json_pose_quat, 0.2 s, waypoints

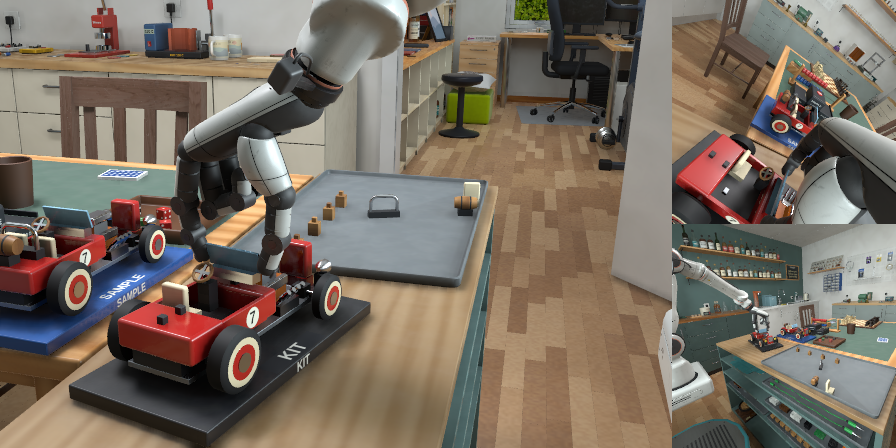R 647 146 871, 1 -1 -100, 99 -16 1, 40, tips 22 25 176, 20 108 178, 9 64 89, -14 61 80, -31 60 72. Base. Camera 318 824 1137, 29 -91 -30, -95 -31 1
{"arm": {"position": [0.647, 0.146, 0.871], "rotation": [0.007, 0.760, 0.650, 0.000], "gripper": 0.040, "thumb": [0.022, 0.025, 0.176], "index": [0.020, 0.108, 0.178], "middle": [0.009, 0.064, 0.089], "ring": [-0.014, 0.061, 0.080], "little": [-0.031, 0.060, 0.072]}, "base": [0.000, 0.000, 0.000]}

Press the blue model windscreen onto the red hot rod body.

{"arm": {"position": [0.647, 0.145, 0.866], "rotation": [0.006, 0.760, 0.649, 0.000], "gripper": 0.025, "thumb": [0.022, 0.039, 0.174], "index": [0.022, 0.096, 0.176], "ring": [-0.015, 0.061, 0.080]}}
